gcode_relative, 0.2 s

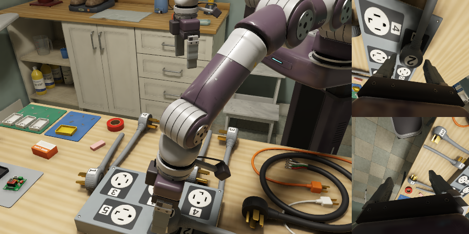R 413 -25 243, 0 0 -100, 0 100 0, 94. L 610 384 91, 16 -9 -98, 50 87 0, 72. Camera 715 772 578, -27 -80 -54, -95 32 0

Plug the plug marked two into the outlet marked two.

T2 G91 G1 X3.5 Y-2.8 Z11.9 A0.1 B0.5 C0.0 S72.0
